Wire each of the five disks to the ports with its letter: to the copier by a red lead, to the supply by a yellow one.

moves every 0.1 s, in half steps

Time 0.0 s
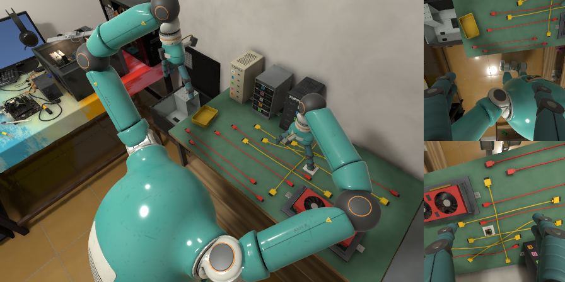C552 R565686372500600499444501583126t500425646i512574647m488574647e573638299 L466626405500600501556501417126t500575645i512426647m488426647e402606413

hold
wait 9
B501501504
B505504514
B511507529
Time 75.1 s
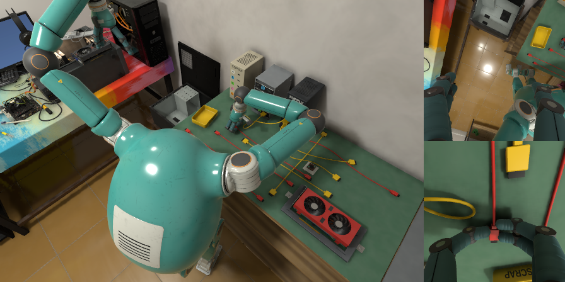C552 R518731445492599508428500430009t500485629i512510629m488513630e580666392 L399627463500600500591500458126t500575645i512426647m488426647e362606410

R495442511500516500500
R494434526500532500500i500494497
R490454539499548502500
R486478548499562502500e471484533
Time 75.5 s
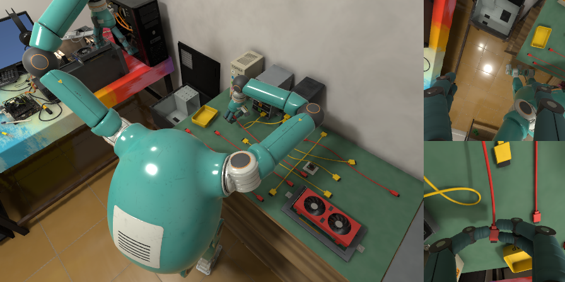C552 R517719450493599510414499448009t500485629i512510630m488513630e577661396 L399626463500600500591500458126t500575645i512426647m488426647e362606410

R484492554500566500500e464488539
R484496554502568501500e462490538
R485498552502568501500
R486498555502568501500
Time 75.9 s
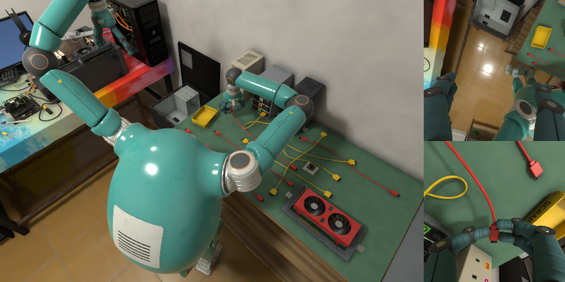C552 R513718462499599512400499497009t500485629i512510630m488513630e569658404 L399627463500600500591501458126t500575645i512426647m488426647e362606410

R486500555500568500500
R486500555500568500500
R488506556503568499500
R492516555503564499500
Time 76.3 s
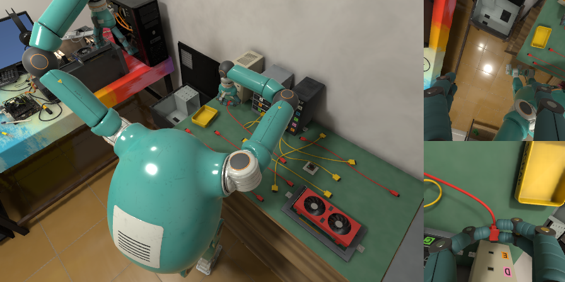C552 R511718474506599511412500548009t500485629i512510630m488513630e558659413 L399627463500600500591501458126t500575645i512426647m488426647e362606410

R505530550502544501500
R518540544502524501500
R525530534500510500500e486512507
R522512524i500493496
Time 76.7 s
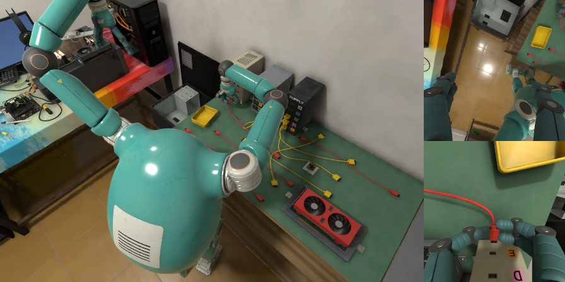C552 R514725484508599510425500567009t500485629i512510630m488513630e551663417 L399627463500600500591501458126t500575645i512426647m488426647e362606410

R514500514
hold
R500500500503500499500
hold
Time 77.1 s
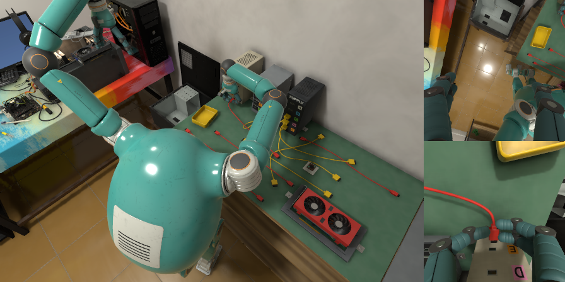C552 R515725486509599511425499566009t500485629i512510630m488513630e551663417 L399627463500600500591500458126t500575645i512426647m488426647e362606410

R501500498500500500500
R499500497
R497502497499502502500
R496502494
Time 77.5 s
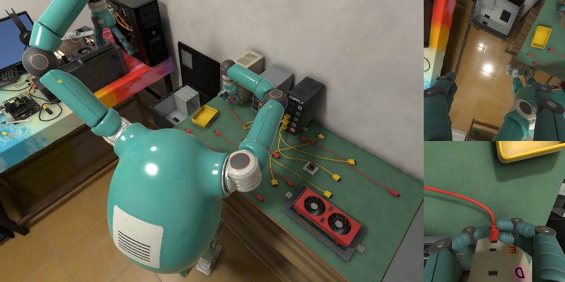C552 R515725485508599510426499567009t500485629i512510630m488513630e551663417 L399627463500600500591500458126t500575645i512426647m488426647e362606410

R506502502499502502500
R514500512
R515500515499500502500
R512500512
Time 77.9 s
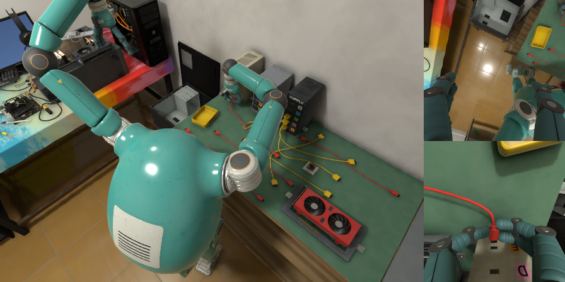C552 R517726487507599510426499567009t500485629i512510630m488513630e551664417 L399627463500600500591500458126t500575645i512426647m488426647e362606410

R509500510
R507500509
R508500508
R508500508
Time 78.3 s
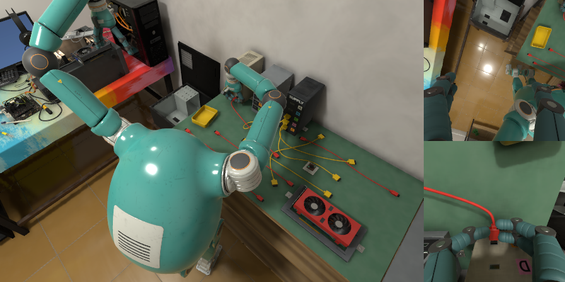C552 R519726489507599510426499567009t500485629i512510630m488513630e550664417 L399627463500600500591500458126t500575645i512426647m488426647e362606410

R506498507
R508498508i500492495
Rt500509495i500491494m500492496
Rt500510495m500491496
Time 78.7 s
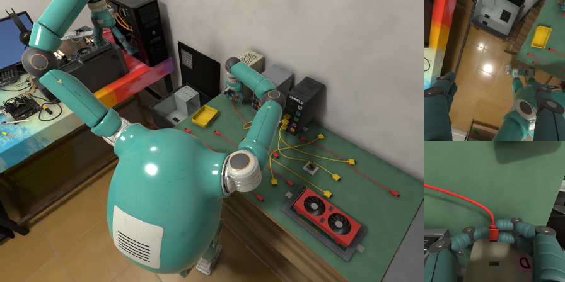C552 R520726489507599510426499567009t500485629i512510629m488512630e550664417 L399627463500600501591500458126t500575645i512426647m488426647e362606410

Rt500511494i500490494
hold
hold
R510502508
R512502512
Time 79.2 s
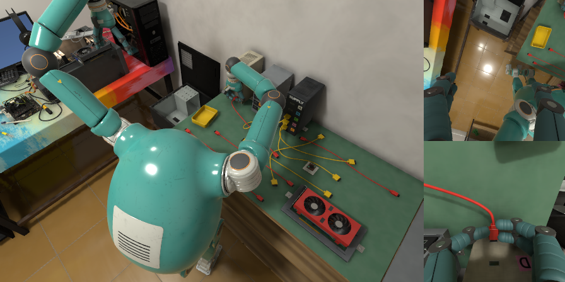C552 R520726490507599509426499567009t500485629i512510629m488512630e550664418 L399626463500600501591500458126t500575645i512426647m488426647e362606410

R515500515
R519500517
R517502516
R519502517t500512493i500492497m500491495
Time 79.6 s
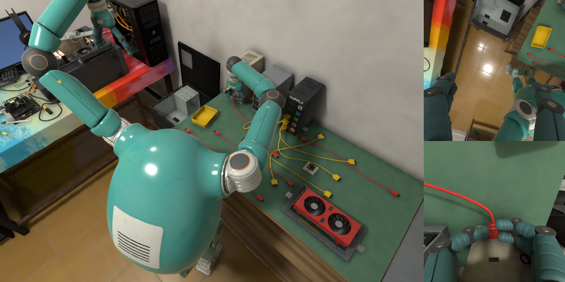C552 R521725491507599509426499567009t500484629i512509629m488512630e549665418 L399626463500600501591500458126t500575645i512426647m488426647e362606410

hold
hold
R511502509
R507502505
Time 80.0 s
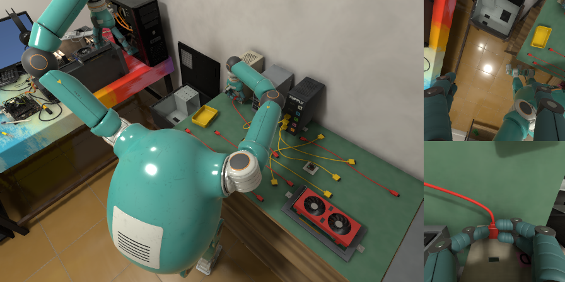C552 R521725491507599510426499567009t500484629i512509629m488512630e549665418 L399626463500600501591500458126t500575645i512426647m488426647e362606410

R503502499
R498502495
hold
Rt500510494i500493496m500491495
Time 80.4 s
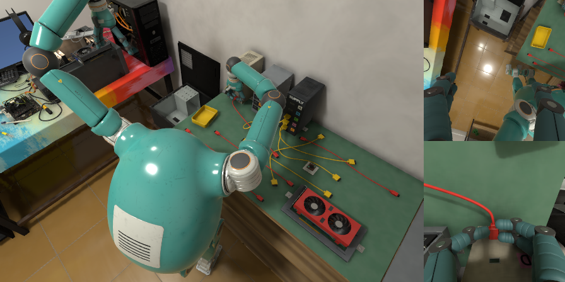C552 R521726490507599510426498567009t500485629i512509629m488512630e550665418 L399627463500600500591500458126t500575645i512426647m488426647e362606410

Rt500509495i500494497m500492496
Ri500493496
Rt500508495i500494497m500493496
Rt500503499i500498499m500497499
Rt500499500i500501500m500501500
Rt500498500i500502500m500502500
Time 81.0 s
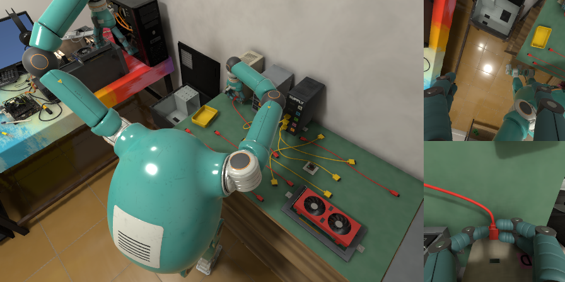C552 R521726490507599510426498567010t500484629i512510630m488513631e550665418 L399627463500600500591500458126t500575645i512426647m488426647e362606410

Rt500497500i500503500m500503500
R498500499t500496500i500504500m500504500
Rt500493500i500509501m500507500
Rt500496500
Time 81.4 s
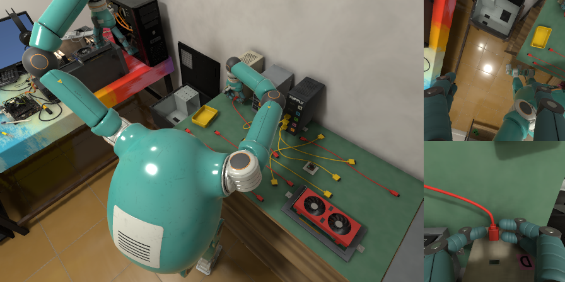C552 R521726490507599510426499567022t500478629i512517630m488519631e550665418 L399627463500600500591500458126t500575645i512426647m488426647e362606410

hold
Ri500503500m500501500
Rt500501500
hold
R499498497t500499500i500502500m500502500
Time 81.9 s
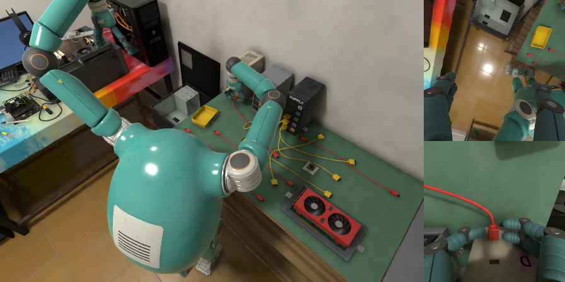C552 R521726490507599510426499567026t500478629i512521630m488521631e550665418 L399627463500600500591500458126t500575645i512426647m488426647e362606410

R489482489t500498500i500502500
R481464477500502500500
R487450458500508500500e526464485
R499444439498514499500e542460472
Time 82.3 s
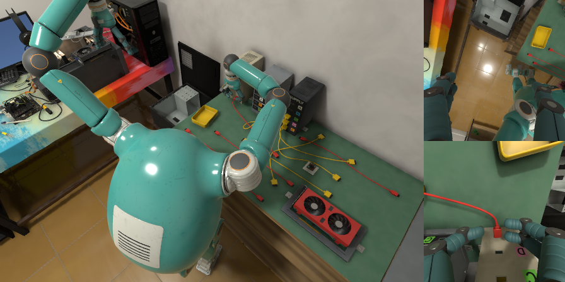C552 R518717483508599510429498570029t500476629i512523631m488523631e553660416 L399627463500600500591500458126t500575645i512426647m488426647e362606410

R521450424498522499500e558468459
R540464419500530500500e566476452
R550468417499534502500e567474443
R553470416497534501500
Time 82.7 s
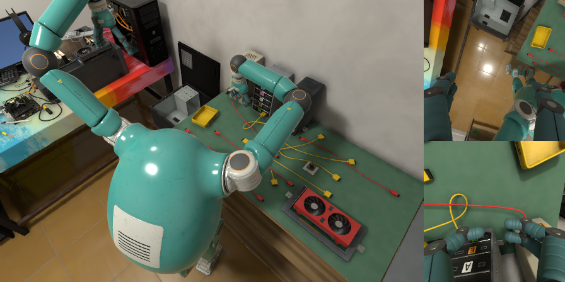C552 R527708465510599508447498585030t500476629i512523631m488523631e567653405 L399627463500600500591500458126t500575645i512426647m488426647e362606410

R553470416497534501500
R552470418497534501500
R552470418498534499500
R553470416498532499500
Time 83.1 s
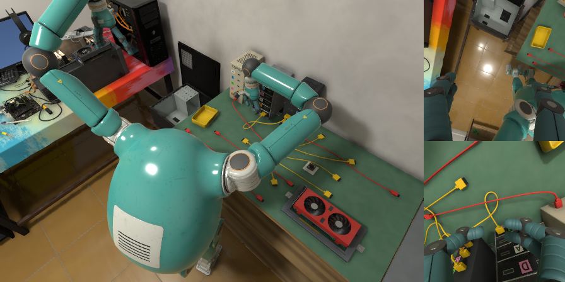C552 R539702447512599505470499595030t500476629i512523631m488523631e580649390 L399627463500600500591500458126t500575645i512426647m488426647e362606410

R553474416498532499500e542480420
R554482417497534501500e537482416
R555490415497536501500e533486410
R555496415498536499500
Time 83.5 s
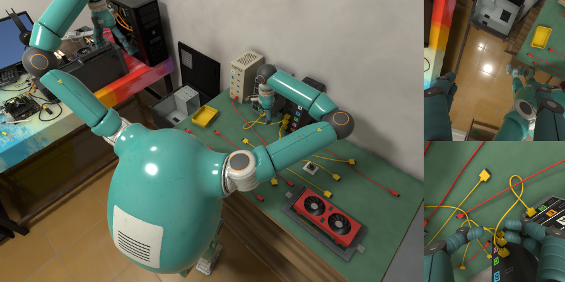C552 R551698427512599501496499600030t500476629i512523631m488523631e588646370 L399627463500600500591500458126t500575645i512426647m488426647e362606410

R555498415498534499500
R555500415497534501500
R556504413500534500500
R553508414500534500500
